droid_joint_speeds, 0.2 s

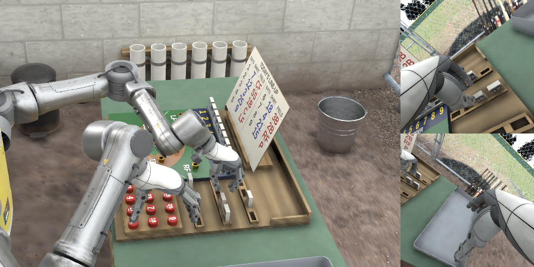R joints 82 88 -35 111 -88 97 -135, 494 -302 1189, 0 0 -100, 100 0 0, 104, tips 9 -10 133, 25 112 135, 7 113 135, -11 113 131. L joints 83 41 -74 102 53 -80 81, 723 44 947, 0 0 -100, -100 -1 0, 22, tips 15 -32 134, 26 -70 135, 7 -70 136, -11 -43 71. Torso joints 620. Base. Camera 363 -1216 2039, 18 80 -57, 98 -18 5

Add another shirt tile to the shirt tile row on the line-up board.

[0.00, 0.00, 0.00, 0.00, 0.00, 0.00, 0.00, 0.00, 0.000, 0.000, 0.000, 0.000, 0.000, 0.000, 0.000, 0.000, 0.000, 0.000, 0.000, 0.000, -0.02, -0.05, -0.01, 0.00, -0.04, -0.01, 0.04, 0.79, 0.000, 0.000, 0.000, 0.000, 0.000, 0.000, 0.000, 0.000, 0.000, 0.000, 0.000, 0.000, 0.000, 0.000, 0.000, 0.00]
